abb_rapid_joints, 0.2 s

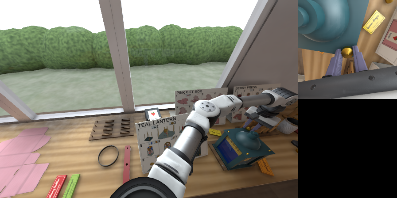R joints 40 95 88 51 87 94 154, 519 -617 194, 0 0 -100, 91 42 -1, 24. Torso joints 675. Base. Head -7 39. Camera 255 -10 678, 77 -9 -63, -12 -99 0
MoveAbsJ [39.8,94.9,87.9,51.3,87.3,94.4,154.1], vmax, fine, tool0;
g_MoveTo 24.1;
Set_torso [674.6];
Set_base [0.0,0.0,0.0];
Set_head [-7.0,38.9];

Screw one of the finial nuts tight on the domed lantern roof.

MoveAbsJ [40.0,94.8,87.9,50.9,87.3,94.5,166.0], vmax, fine, tool0;
g_MoveTo 35.1;
Set_head [-7.1,38.9];
